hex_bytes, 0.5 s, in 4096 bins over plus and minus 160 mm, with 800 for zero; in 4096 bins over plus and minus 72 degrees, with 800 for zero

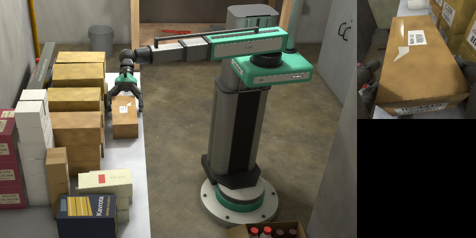R -174 972 1513, 4 45 -89, -100 0 -5, 108, tips 18 -62 147, 18 62 147, -18 63 146, -18 -62 147. Camera 1962, 2 56 83, 100 -4 0

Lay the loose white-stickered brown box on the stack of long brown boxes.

83A82C8718787FF7C2255800800800800800800800806802800800800
